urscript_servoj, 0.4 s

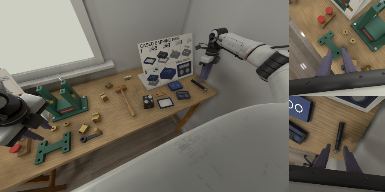R joints 74 65 -74 54 -101 98 -23, 432 -604 74, -20 -4 -98, 19 -98 0, 42. L joints 92 53 -91 126 -103 103 131, 405 273 146, 17 30 -94, 86 -50 0, 30. Torso joints 406. Base. Head -24 52. Camera 139 -31 519, 57 -25 -78, -41 -91 0
servoj([1.2949, 1.1304, -1.2985, 0.9376, -1.7559, 1.7123, -0.4052]) # right
rq_move(172) # right
servoj([1.6064, 0.9260, -1.5811, 2.1924, -1.8055, 1.8059, 2.2790]) # left
rq_move(194) # left
set_torso([0.406])
set_base([0.000, 0.000, 0.0000])
set_head([-0.4205, 0.8995])

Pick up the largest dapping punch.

servoj([1.2300, 1.0658, -1.3080, 0.8307, -1.7550, 1.6214, -0.4247]) # right
set_base([0.000, 0.000, 0.0001])
set_head([-0.4192, 0.8998])
